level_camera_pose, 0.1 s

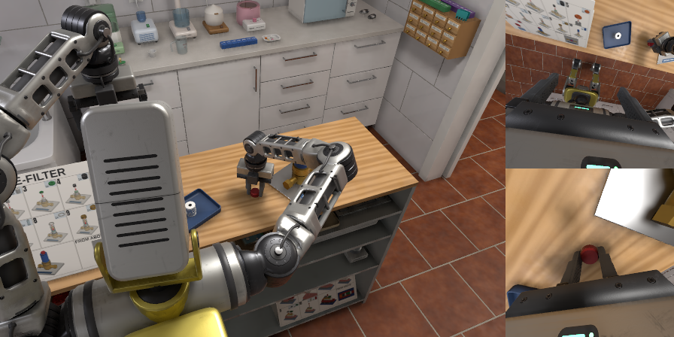R 16 917 864, 0 100 0, 97 0 -24, 31. L -273 467 616, 0 100 0, 94 0 35, 110. Base. Camera 931, 1 68 73, 100 -1 0
R504729466500600500597500476031 L432617404500600500594500535110 B500500500

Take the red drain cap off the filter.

R504729466500600500597500476058
